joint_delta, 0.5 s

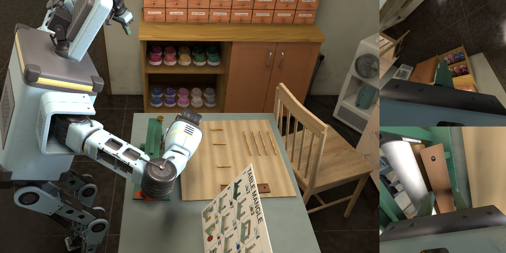R joints 96 58 -79 112 -79 94 -12, 387 -257 88, -35 16 -92, 84 -39 -39, 42. L joints 136 73 -84 121 -91 103 -110, 444 388 311, 32 15 -94, -43 90 0, 0. Torso joints 419. Base. Camera 5 -1207 1128, 34 68 -65, 91 -42 4

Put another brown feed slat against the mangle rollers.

R517499513486519522498503 B500500500
